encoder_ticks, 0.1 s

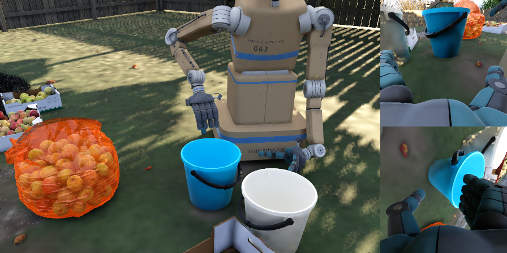R joints -34 43 136 15 -30 22, 336 -344 281, 62 12 -77, 76 11 64, 95, tips 0 -63 181, 43 58 184, 14 58 184, -14 58 184, -43 58 184. L joints 28 4 34 112 -73 -59, 433 -14 99, 34 -94 -7, -94 -34 -2, 156, tips 0 123 161, 43 -122 166, 14 -122 166, -14 -122 166, -43 -122 166. Torso joints 25. Camera 1756 -476 984, -90 3 -44, 5 100 -2
1666,2534,3595,2216,1706,2296,95,0,-63,181,43,58,184,14,58,184,-14,58,184,-43,58,184,2367,2090,2439,3327,1222,1382,156,0,123,161,43,-122,166,14,-122,166,-14,-122,166,-43,-122,166,25

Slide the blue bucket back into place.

1581,2523,3612,2211,1775,2269,130,0,-84,181,43,77,184,14,77,184,-14,77,184,-43,77,184,2367,2090,2441,3326,1223,1383,156,0,123,161,43,-121,166,14,-121,166,-14,-121,166,-43,-121,166,25
